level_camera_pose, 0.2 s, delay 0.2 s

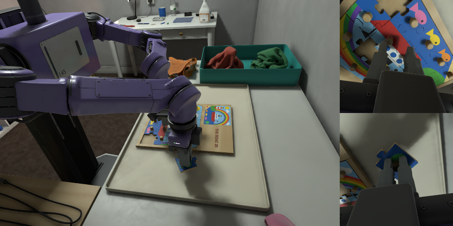R 0 462 412, 1 100 0, -35 0 -94, 11. L -71 478 623, 0 100 0, -49 0 87, 30. Base. Camera 534, -6 58 81, 100 10 0
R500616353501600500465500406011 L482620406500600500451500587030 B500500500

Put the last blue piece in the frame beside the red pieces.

R479615380500600500436500423006 L481617434500600500450500587030
